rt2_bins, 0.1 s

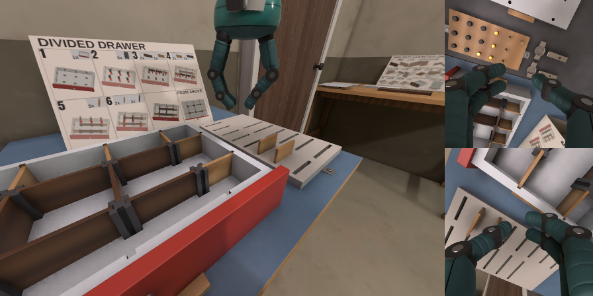R 401 -207 133, 1 1 -100, 70 72 2, 16, tips 0 -17 145, 12 16 147, -12 16 147. L 393 366 234, 0 -1 -100, 91 41 0, 31, tips 0 25 145, 12 -23 147, -12 -23 147. Base. Head -30 30. Camera 186 -46 189, 75 -44 -50, -50 -86 0

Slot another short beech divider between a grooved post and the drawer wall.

0 128 114 125 128 128 113 223 128 128 128 128 128 128 128 128 128 128 128 128 128 128 128 192 128 128 128 128 128 128 128 128 128 128 128 128 128 128
